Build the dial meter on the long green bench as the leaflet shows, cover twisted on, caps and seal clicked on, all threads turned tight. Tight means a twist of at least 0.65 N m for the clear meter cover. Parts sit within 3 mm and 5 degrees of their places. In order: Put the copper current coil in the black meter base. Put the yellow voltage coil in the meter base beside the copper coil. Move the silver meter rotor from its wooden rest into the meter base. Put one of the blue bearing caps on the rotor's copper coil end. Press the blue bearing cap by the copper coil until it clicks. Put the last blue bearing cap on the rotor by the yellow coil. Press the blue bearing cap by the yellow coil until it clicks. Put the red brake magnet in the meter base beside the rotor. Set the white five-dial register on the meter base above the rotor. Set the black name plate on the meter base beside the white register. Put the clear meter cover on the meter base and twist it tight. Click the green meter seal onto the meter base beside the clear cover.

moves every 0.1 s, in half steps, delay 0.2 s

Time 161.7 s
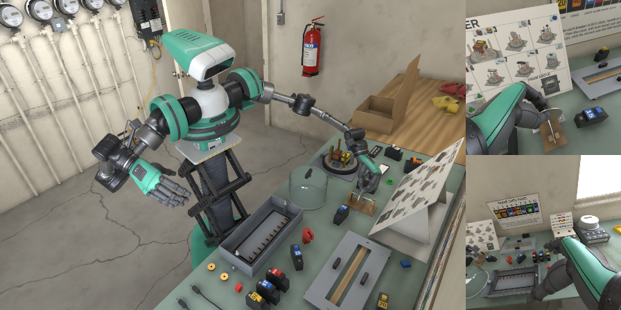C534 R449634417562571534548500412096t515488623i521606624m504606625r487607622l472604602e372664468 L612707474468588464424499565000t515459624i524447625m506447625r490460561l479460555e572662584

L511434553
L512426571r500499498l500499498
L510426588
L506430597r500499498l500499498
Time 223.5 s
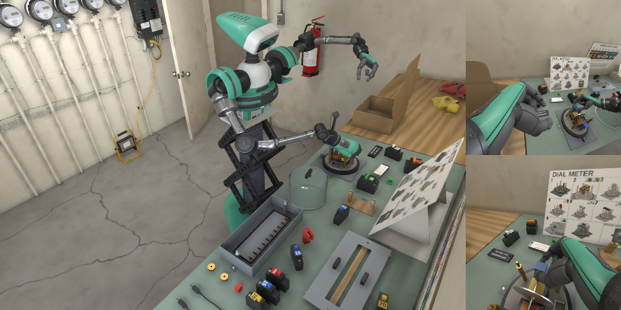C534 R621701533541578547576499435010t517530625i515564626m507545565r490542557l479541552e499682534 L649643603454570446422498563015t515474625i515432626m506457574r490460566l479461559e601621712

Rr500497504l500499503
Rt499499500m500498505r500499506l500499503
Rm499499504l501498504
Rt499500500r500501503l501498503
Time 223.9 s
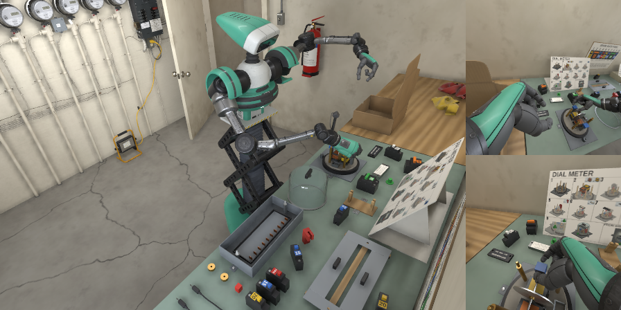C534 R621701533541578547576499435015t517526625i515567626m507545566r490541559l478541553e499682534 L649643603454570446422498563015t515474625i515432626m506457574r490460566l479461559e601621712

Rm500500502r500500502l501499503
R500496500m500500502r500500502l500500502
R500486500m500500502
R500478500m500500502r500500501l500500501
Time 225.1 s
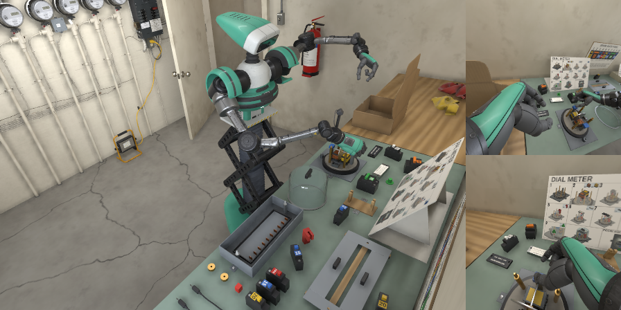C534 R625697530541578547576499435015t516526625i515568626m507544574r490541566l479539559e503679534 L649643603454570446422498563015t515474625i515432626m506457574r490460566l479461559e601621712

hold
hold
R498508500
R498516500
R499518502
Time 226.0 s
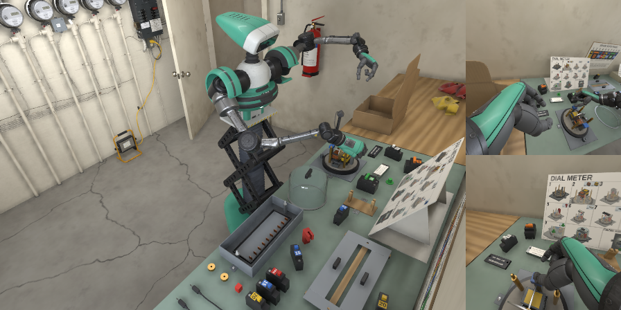C534 R625698529542578547576498435015t518526625i515568626m507544574r490541566l479539559e503679534 L649643604454570446422498563015t515474625i515432626m506457574r490460566l479461559e601621712

R503532503t491498501
Rt488497500
Rt485497500
R494506491t483497500
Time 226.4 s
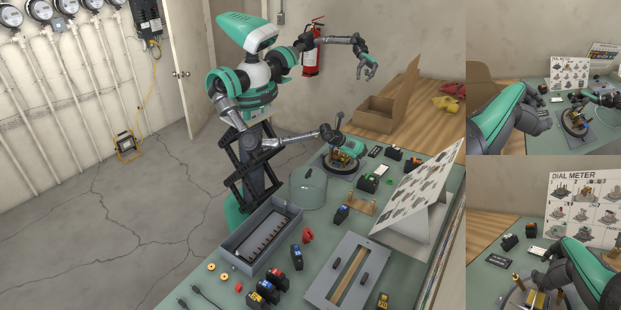C534 R626701531542578547576499435013t524528624i515568626m507544574r490541566l479539559e504679535 L649643604454570446422498563015t515474625i515432626m506457574r490460566l479461559e601621712

R489494488t481497499
R488486485t480497499
R487482483t480497499
R490484486t481498498
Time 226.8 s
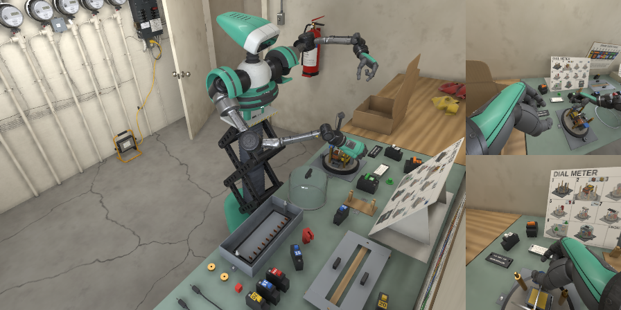C534 R627701532542578547576499435014t522527624i515568626m507544574r490541566l479539559e504680536 L649643604454570445422498563015t515474625i515432626m506457574r490460566l479461559e601621712

R491488490
R487496499t485499498
R482502509
R480502518t502499501
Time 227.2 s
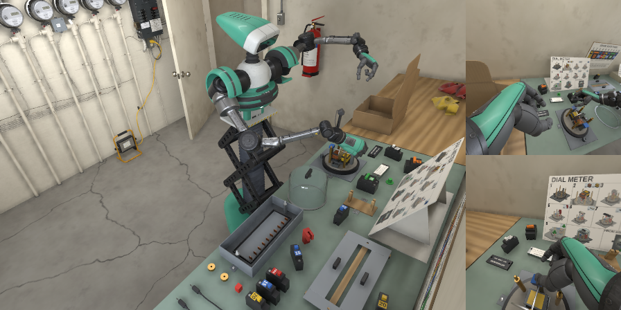C534 R626697530542578547576499435015t511526624i515568626m507544574r490541566l479539559e504678534 L649643604454570446422498563015t515474625i515432626m506457574r490460566l479461559e601621712

R480502519t506499501e480508495
R487508514t510500502
R495516505t509501501
R500520500
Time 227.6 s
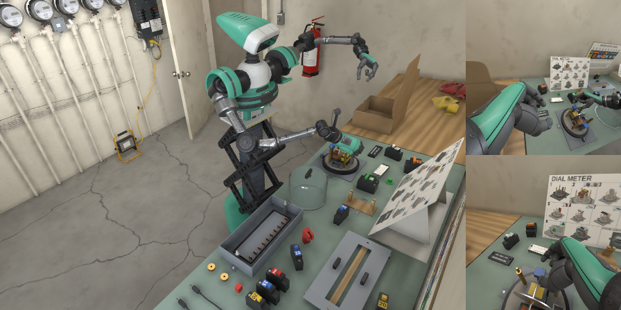C534 R622697533541578546576499435016t505524624i515568626m507544574r490541566l479539559e500680534 L649643603454570446422498563015t515474625i515432626m506457574r490460566l479461559e601621711

R500518500t504501500
R500512500
hold
R500500500
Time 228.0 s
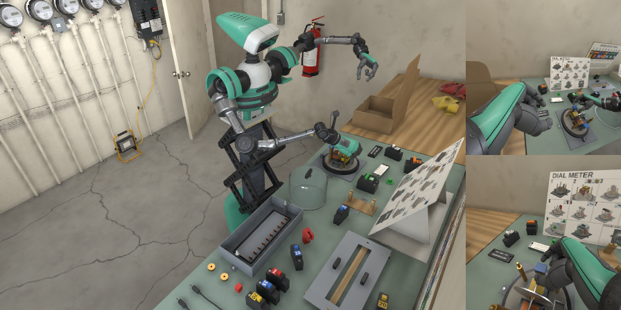C534 R621701533541578546576499435016t514525625i515568626m507544574r490541566l479539559e499681534 L649643603454570446422498563015t515474625i515432626m506457574r490460566l479461559e601621712

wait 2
Rt500506500i501494500
hold
Ri501494500
Rt500505500i500494500
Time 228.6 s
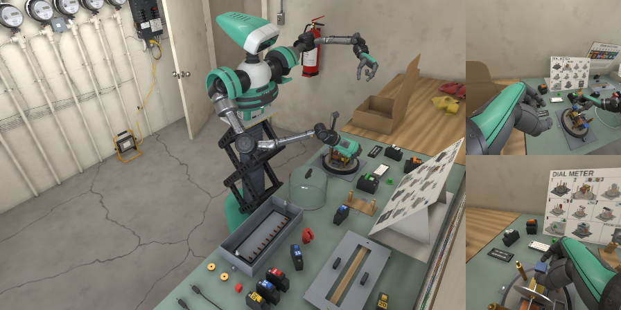C534 R621701533541578546576499435011t515528625i515565626m507544574r490541566l479539559e499682534 L649643603454570446422498563015t515474625i515432626m506457574r490460566l479461559e601621712

Rt501505498i501494498
Rt501513496i502486495m500500498r500500497l500501498
Rt502520492i504480491m500500497l501500497
Rt502521493i503479492m500500497r500500497l501501497
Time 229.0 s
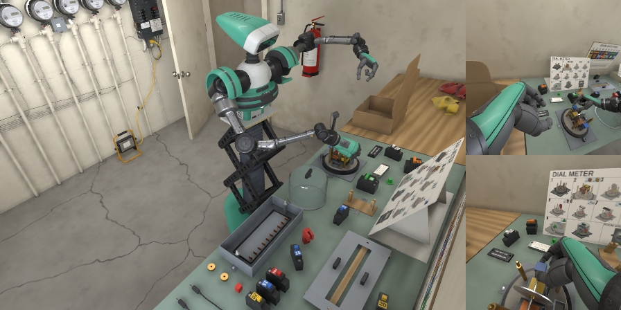C534 R621701533541578546576499435007t515531625i515562626m506544574r490541566l479539559e499682534 L649643603454570446422498563015t515474625i515432626m506457574r490460566l479461559e601621712

R498498500t502521493m500500497r500500497l501501498
R498496500m500500497r500500497l500500498
R500494500i504479492m500500497r500500497l500500498
R500494500m500500497r500500497l500500498
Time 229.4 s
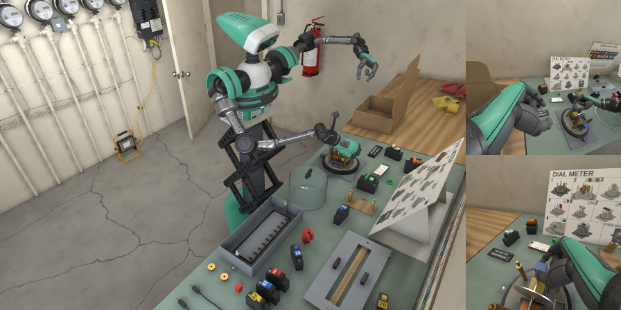C534 R621701533541578546576499435006t515532624i515561625m507544570r490541562l479540556e499682534 L649643603454570446422498563015t515474625i515432626m506457574r490460566l479461559e601621712

R500494500
Rm500500497r500501497l500501498
hold
Rm500500497l500501498
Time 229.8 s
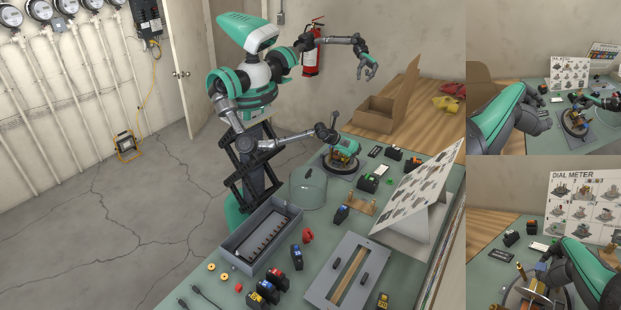C534 R621700533541578546576499435005t515532624i517561626m507544567r490541559l479540553e499681534 L649643603454570446422498563015t515474625i515432626m506457574r490460566l479461559e601621712

Rr499501499l500501499
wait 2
R498502500
R498504500
R500506500t504521493m500501499r500501499
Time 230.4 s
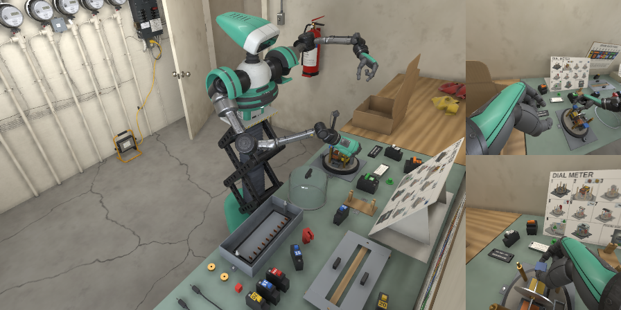C534 R621700533541578546576499435005t515532624i517561626m507544563r490542556l478542551e499681534 L649643603454570446422498563015t515474625i515432626m506457574r490460566l479461559e601621712

R500506500
hold
hold
hold
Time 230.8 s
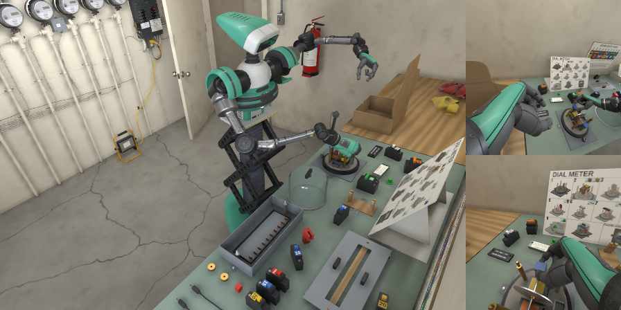C534 R621701533541578546576499435006t515532624i517561626m507545563r490543556l478542551e499682534 L649643603454570446422498563015t515474625i515432626m506457574r490460566l479461559e601621712

Rt502516495i501484494
Rt501505499i500494499
Rt500499500i500501500
Rt500499500i501501500
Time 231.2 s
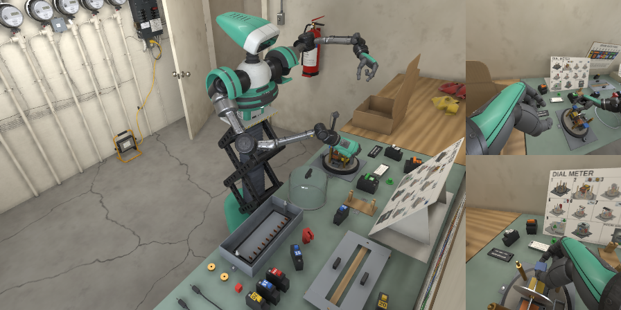C534 R621701533541578546576499435006t516532624i516561625m507545563r490543556l478542551e499682534 L649643603454570446422498563015t515474625i515432626m506457574r490460566l479461559e601621712

Rt500498500i501501500
Rt500498500i500502500
Rt500496500i500504500m500499502r500499501l500499501
Rm500499506r500499502l500500503
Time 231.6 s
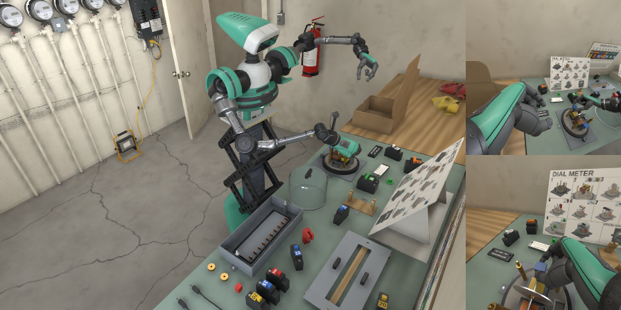C534 R621701533541578546576499435009t515530625i517564626m507545562r490543556l478542551e499682534 L649643603454570446422498563015t515474625i515432626m506457574r490460566l479461559e601621712

Ri499503500r500498506l500499503
Rm500500506r500499504l501497504
R500498500m500500506r500497504l501498505
R500490500m500500502r500498503l500500503
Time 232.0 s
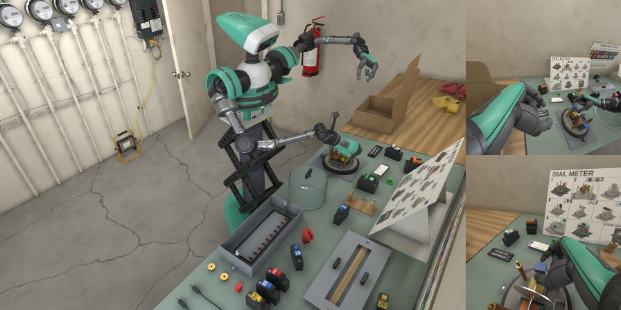C534 R621701533541578547576499435014t515526625i516567626m507544567r490541559l478541553e499682534 L649643603454570446422498563015t515474625i515432626m506457574r490460566l479461559e601621712

R500482500m499500502r500499503l500501503
R500478500m499500502l500500502
R500480498
R508486492m500500502r500501501
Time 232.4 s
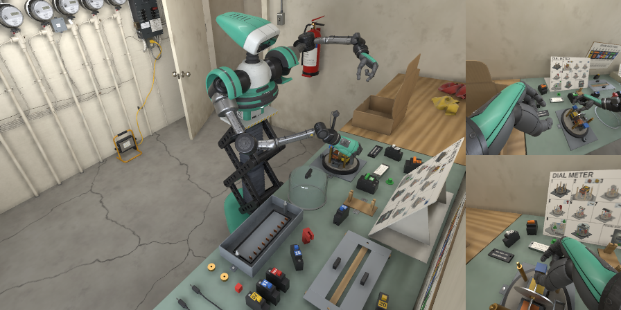C534 R621700533541578546576499435015t515526625i516568626m507544572r490539563l478540558e499681534 L649643603454570446422498563015t515474625i515432626m506457574r490460566l479461559e601621712

R515494486r500501501
R520500482r500501501l501500500
R520500482
R514500488r500500501
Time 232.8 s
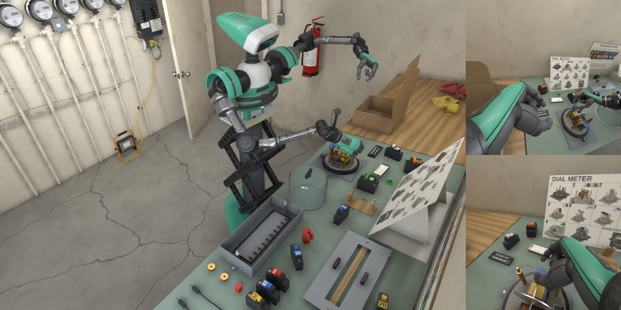C534 R623697532541578546576499435015t515526625i516568626m506544574r490540565l478539559e501680533 L649643604454570446422498563015t515474625i515432626m506457574r490460566l479461559e601621712

hold
hold
hold
R501498496
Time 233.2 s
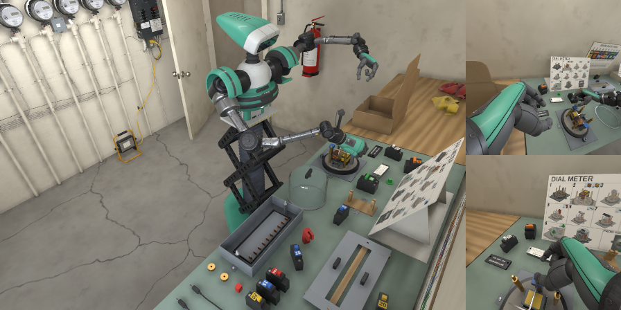C534 R625697529541578547576499435015t515526625i516568626m506544574r490540566l479539559e504678534 L649643603454570446422498563015t515474625i515432626m506457574r490460566l479461559e601621712

R504500493
R505506495
R502514500
R500518500
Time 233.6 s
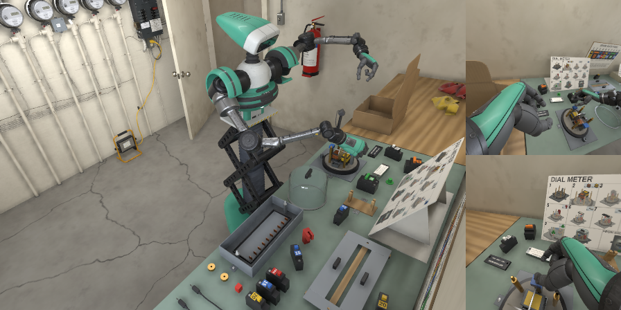C534 R626697529541578546576499435015t515526625i516568626m506544574r490540566l479539559e504678534 L649643603454570446422498563015t515474625i515432626m506457574r490460566l479461559e601621712

R498520500
R498524500t497499500
R500530500t495498500
R500534502
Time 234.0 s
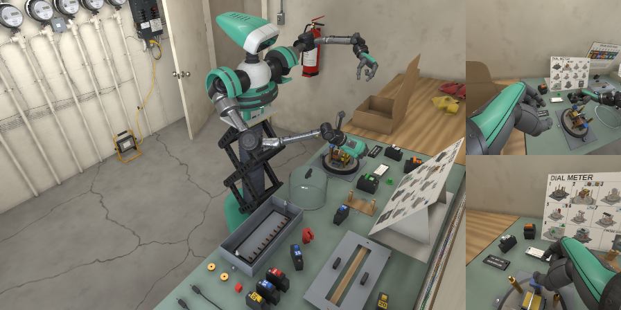C534 R626699528542578547576498435013t519528624i516568626m506544574r490540566l479539559e504678534 L649643604454570446422498563015t515474625i515432626m506457574r490460566l479461559e601621712

R501538504t491496501
R503538503t489495501
Rt487494501
Rt485493501
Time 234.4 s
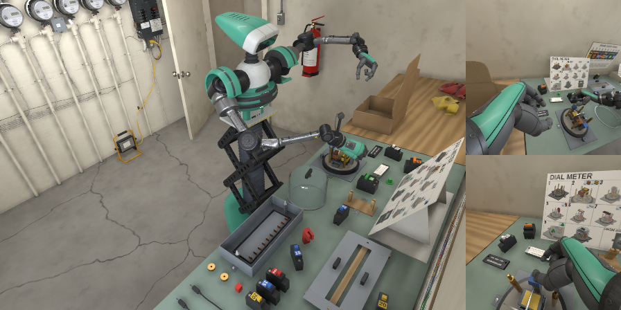C534 R625700528542577547576498435012t522529623i516568626m506544574r490540566l479539559e504679534 L648643604454570446422498563015t515474625i515432626m506457574r490460566l479461559e601621711

Rt483493501
Rt482493501
Rt481492501
Rt480492501
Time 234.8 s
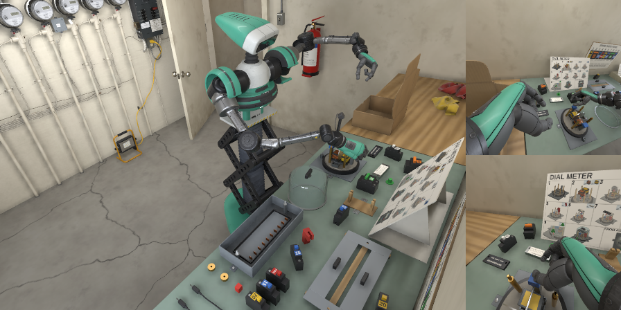C534 R626700528542577548576498435012t521529623i516568626m506544574r490540566l479539559e504679534 L648643604454570446422498563015t515474625i515432626m506457574r490460566l479461559e601621712

R501542504t479492500
R501550504t478491500
R501554504t478490500
Rt476490499
Rt475489499
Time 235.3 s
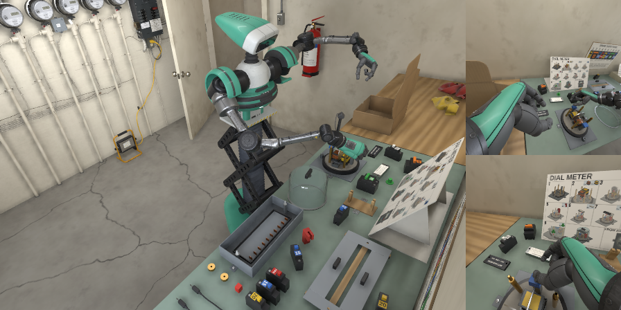C534 R626699528543577548576498435012t520529624i516568626m506544574r490540566l479539559e504679534 L648643604454570445422498563015t515474625i515432626m506457574r490460566l479461559e601621712

Rt473488499
hold
Rt471488498
Rt471487497
R501552504t470487497
R501540504t470486497
R500526502t471486497
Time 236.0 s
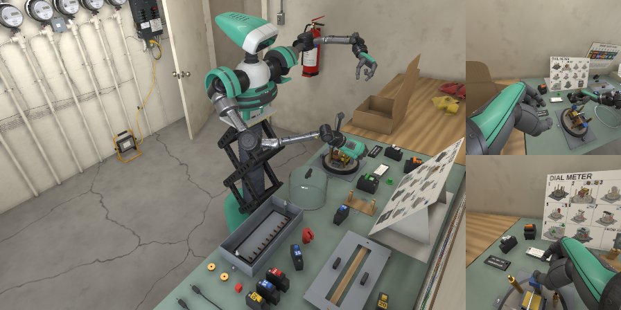C534 R626699528543576548576498435012t519529624i516568626m506544574r490540566l479539559e504679535 L648643604454570445422498563015t515474625i515432626m506457574r490460566l479461559e601621712

R500514500t472485497
R498504499t475484498
R495498497t478485498
R493496498t483487498
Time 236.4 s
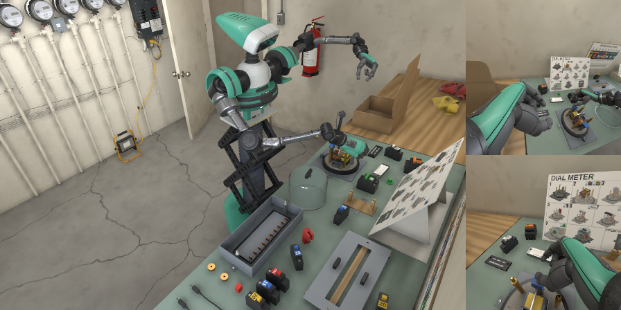C534 R627698529542577548576499435014t513527623i516568626m506544574r490540566l479539559e505678535 L649643604454570445422498563015t515474625i515432626m506457574r490460566l479461559e601621712

R485500506t489490498e486500493
R479504516t494495499
R477502522t510504502
R477500522t518511502
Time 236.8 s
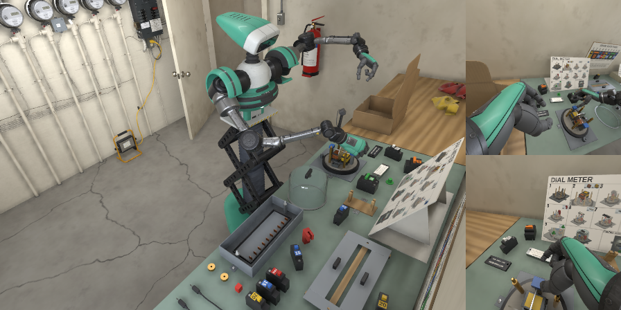C534 R626696529541578547576499435026t495515623i516568626m506544574r490540566l479539559e504678534 L649643603454570446422498563015t515474625i515432626m506457574r490460566l479461559e601621712

R483508515t518511501
R493516506t511508500
R498522500
R500520498
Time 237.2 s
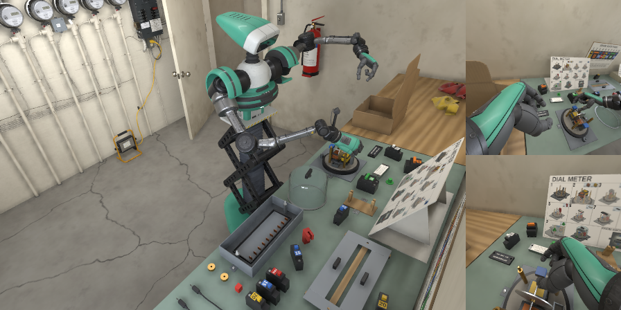C534 R621697533541578546576499435019t510522624i516568626m506544574r490540566l479539559e500680533 L649643604454570446422498563015t515474625i515432626m506457574r490460566l479461559e601621712

R500514498
Rt501500500
hold
hold
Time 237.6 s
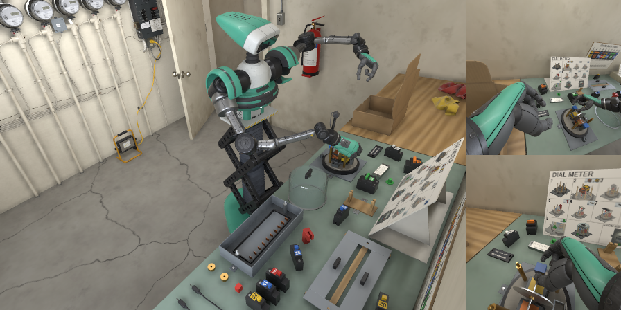C534 R621701533541578546576499435015t514526624i516568626m506544574r490540566l479539559e499681534 L649643603454570446422498563015t515474625i515432626m506457574r490460566l479461559e601621712

Rt500504500i500493499
hold
Rt500504500i500494500
Rt500504500i500496500
Rt500504500i500501500
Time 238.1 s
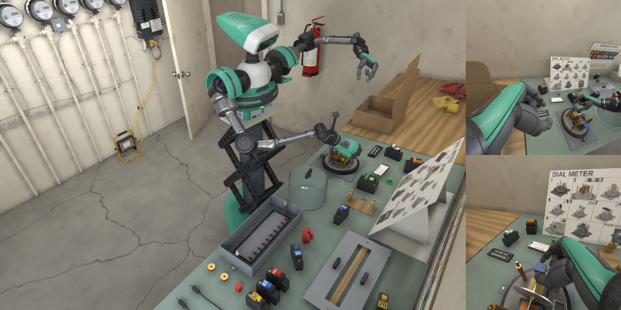C534 R621701533541578546576499435010t515528624i516563625m506544574r490540566l479539559e499681534 L649643603454570446422498563015t515474625i515432626m506457574r490460566l479461559e601621712

Rt501506498i501493497m500500499r500500499
Rt501514496i502485495m500500497r500500497l500500498
Rt502520493i503479492
R500498500m500500497r500500497l501500497
R500496500t502520493i504480493m500500497r500500497
R498494500m500500497r500500497l501501498
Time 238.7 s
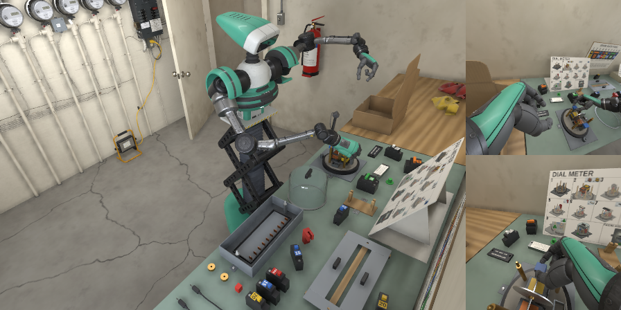C534 R621701533541578546576499435006t515531624i516561625m506544572r490540564l479539558e499681534 L649643603454570446422498563015t515474625i515432626m506457574r490460566l479461559e601621712

R500492500i503480492m500500497r500500497l500500498
R500490502
Rm500500497r500501497l500500498
hold
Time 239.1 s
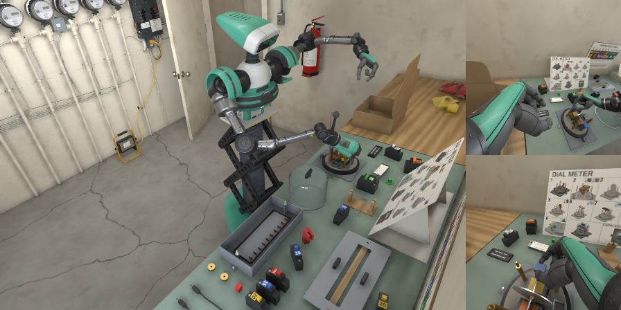C534 R621701533541579546576499435006t515531624i517561625m506544569r490540561l479540555e499681534 L649643603454570446422498563015t515474625i515432626m506457574r490460566l479461559e601621712

Rt503520493m500500497r500501498l500501498
Rm500500497l500501498
Ri503484493r499501499
Rm500501498l500501499
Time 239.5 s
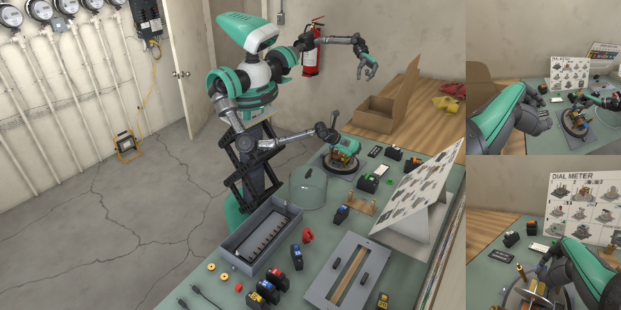C534 R621700533541578546576499435000t516537623i516556624m506544565r490541558l479540553e499681534 L649643604454570446422498563015t515474625i515432626m506457574r490460566l479461559e601621712

Ri503484494
Rt501509497i502490496m500500502r500500501l500500501
Rt500498500i500502500m500499504r501498503l501497503
Rt499490501i498511501m500497508r500499506l500499504
Rt499488502i498513502m500499509l500499504
Rt498487502i498513501m500500506r500500504l500500503
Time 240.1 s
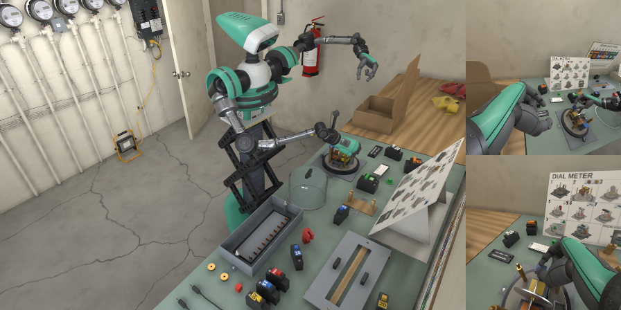C534 R621700533541578546576499435000t516537623i517556624m506544565r490541558l478540553e499681534 L649643603454570446422498563015t515474625i515432626m506457574r490460566l479461559e601621712

Rt499494501i499504500m500501504
Rt500499500r500500502l501500502
R500500500i500498500r500500502
R500504500l500500502
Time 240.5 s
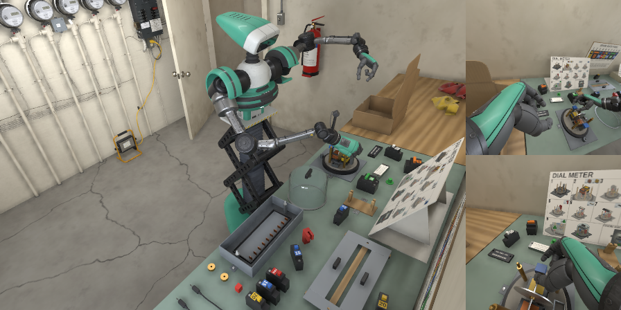C534 R621700533541578546576499435017t515524624i515569625m506543573r490540564l478539557e499681534 L649643603454570446422498563015t515474625i515432626m506457574r490460566l479461559e601621712

R500510500t500501500
R500514500l500500501
R500514500
hold
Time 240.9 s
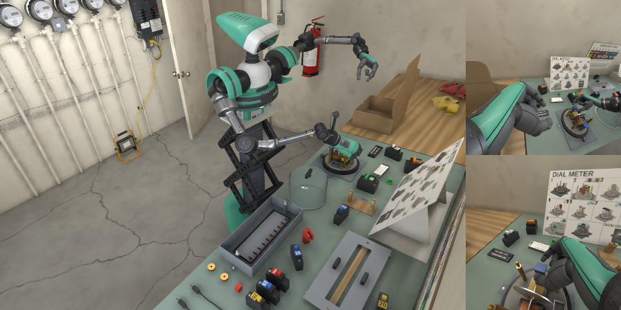C534 R621701533541578546576499435015t515525624i515568625m507543574r490540566l478539559e499681534 L649643604454570446422498563015t515474625i515432626m506457574r490460566l479461559e601621712

R498506500
hold
Rt498500500
hold
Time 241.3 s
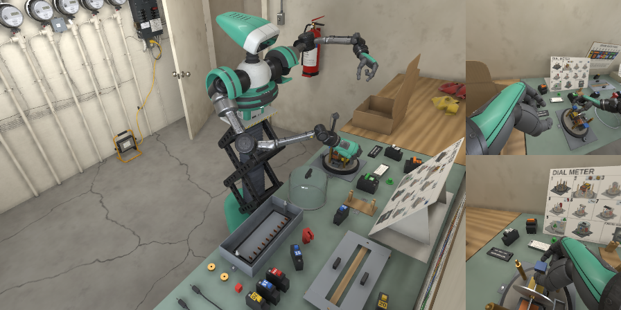C534 R621703533541578547576499435014t516526624i515568625m507543574r490540566l478539559e499682535 L649643604454570446422498563015t515474625i515432626m506457574r490460566l479461559e601621712

hold
Rt498503500i500497500
Rt498505500i500496500
Ri500496500
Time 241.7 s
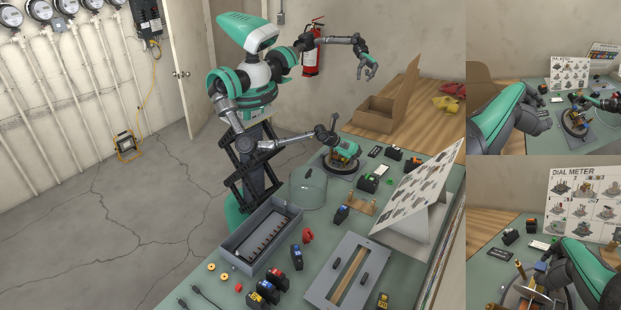C534 R621703533541578547576499435014t517526624i515568625m507543574r490540566l478539559e499682535 L649643604454570446422498563015t515474625i515432626m506457574r490460566l479461559e601621712

Rt498505500i500495500
Rt498505500i500495500
Rt498505500i500499500
Rt499506498i501495498m500500499
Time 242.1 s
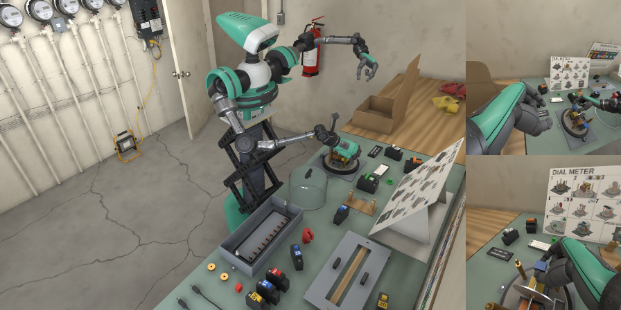C534 R621703533541578546576499435008t517530625i515563626m507543574r490540566l478539559e499682535 L649643604454570446422498563015t515474625i515432626m506457574r490460566l479461559e601621712

Rt499514495i502487495m500500497r500501498l501500498
Rt500521492i504479492r500500497
Rt499515495i502486495m500500497l501500497
Rt499509497i501491498m500500497r500500497
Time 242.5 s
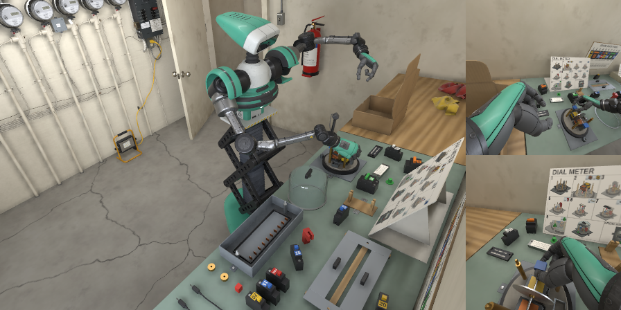C534 R621703533541578546576499435006t517532625i515562625m507544573r490540565l479539558e499682535 L649643604454570446422498563015t515474625i515432626m506457574r490460566l479461559e601621712

R500496500t499510497m500500497r500500497l501500497
R500494500t499513496i502488497m500500497
R500492500t499515495i502486495m500500497r500500497l500500498
R500490500t500515495m500500497l500500498
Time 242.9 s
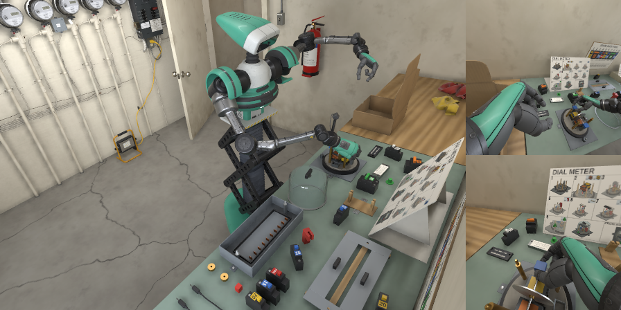C534 R621703533541578547576499435006t517531624i515562625m507544569r490540561l479539555e499682535 L649643603454570446422498563015t515474625i515432626m506457574r490460566l479461559e601621712

Rt501517494i503485494m500500497r500501497l500500498
Rt501519493i503483493m500500497l500501498
Rt502522492i504481493m500500497
Ri503481493m500501498r499501498
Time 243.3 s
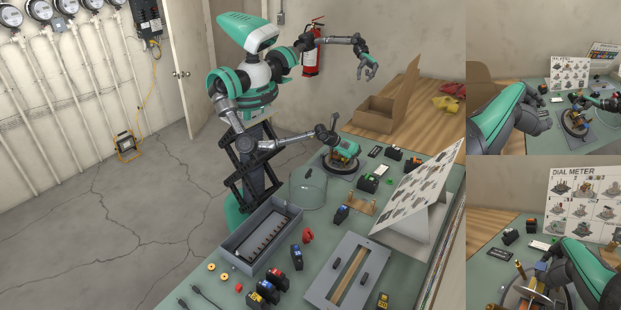C534 R621703533541579546576499435006t516532624i516561625m507544566r491541558l479539553e499682535 L649643603454570446422498563015t515474625i515432626m506457574r490460566l479461559e601621712

Rl500501499
Rr499501499
Rt502520493i503482493
R498494499t501510497i501491497
R498498499t501500500i500501500
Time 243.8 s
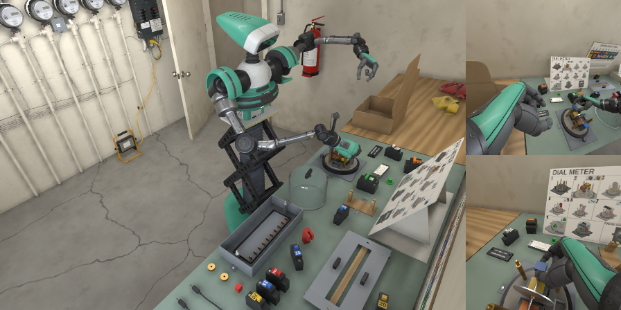C534 R621703533541579546576499435006t516532624i515561625m507545563r490542556l478541551e499682535 L649643603454570446422498563015t515474625i515432626m506457574r490460566l479461559e601621712

R498500499t500499500
Rt500499500i500502500
Rt500499500i500502500
Rt501497500i500503500
Rt501496500i500503500
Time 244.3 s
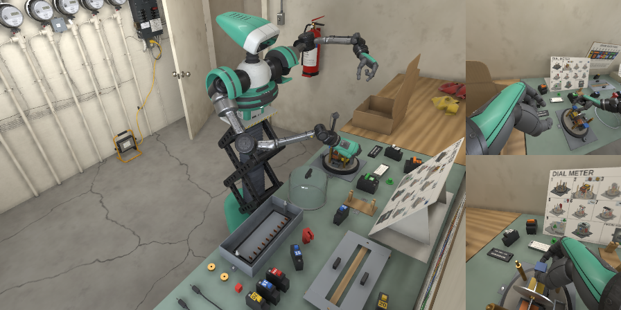C534 R621702533542578546576498435010t515529625i515563625m507545563r490542556l478541551e499682535 L649643604454570446422498563015t515474625i515432626m506457574r490460566l479461559e601621712

Rt500497500
Rm500499505r500500503l500500503
Ri500501500m500499506r500499504l500499503
R500492500t499500500r500500503
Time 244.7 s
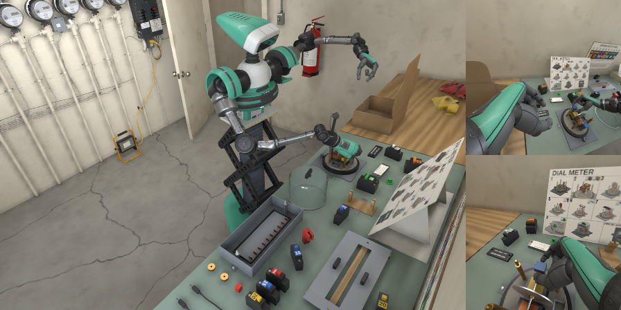C534 R621702533541578546576499435015t516526625i515566625m507545563r490542556l478541551e499682535 L649643603454570446422498563015t515474625i515432626m506457574r490460566l479461559e601621712

R500480500500502500500r500500502l500500502
R499460494500506500500m500500502r500500502l501500502
R492448485500512500500
R481438468500526500500m499499503r500500502l500500502
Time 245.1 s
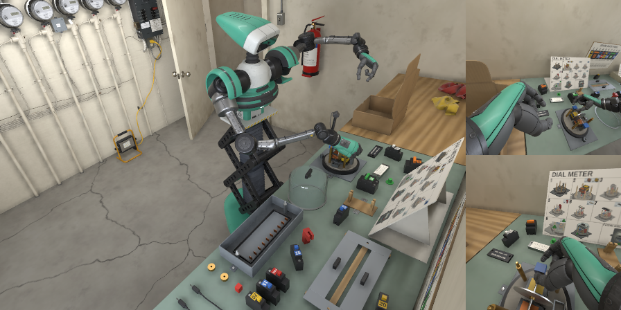C534 R621700533542578546575499434015t515526625i515567625m507544569r490541560l478540555e499682534 L649643603454570446422498563015t515474625i515432626m506457574r490460566l479461559e601621712

R471436450500540500500m499499503r500500502l500500502
R458440430500556500500m500500502r500500502e480496486
R444450417500566500500m500501502r500500502e478500487
R431462408500572500500r500500502l501500501e477504491
